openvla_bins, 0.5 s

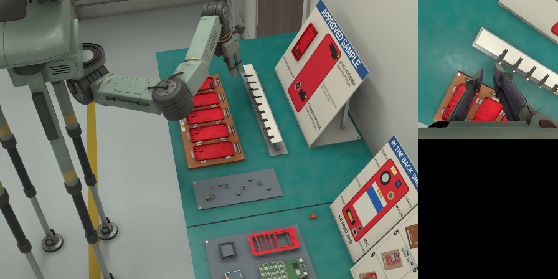R 83 -247 1860, 26 60 76, 63 49 -61, 22. Base. Camera 1203, -5 -72 -70

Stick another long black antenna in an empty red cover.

150 127 126 145 185 166 46 128 128 128
